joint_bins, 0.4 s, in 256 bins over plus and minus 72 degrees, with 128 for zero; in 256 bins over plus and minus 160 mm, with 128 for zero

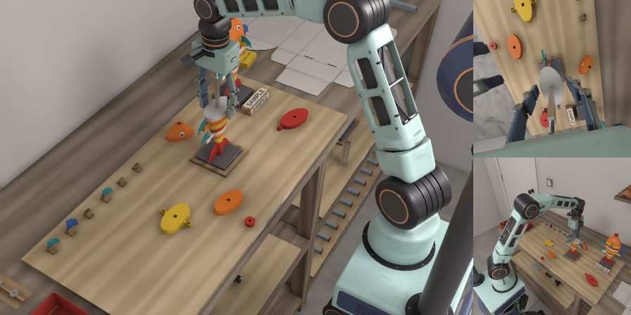R joints 23 29 15 84 -7 68 -97, 554 -121 193, 0 1 -100, 100 -2 0, 68. Torso joints 354. Base. Camera -76 821 1121, 37 -61 -70, -85 -52 0

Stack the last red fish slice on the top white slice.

131 128 128 124 128 131 125 126 128 128 128 128
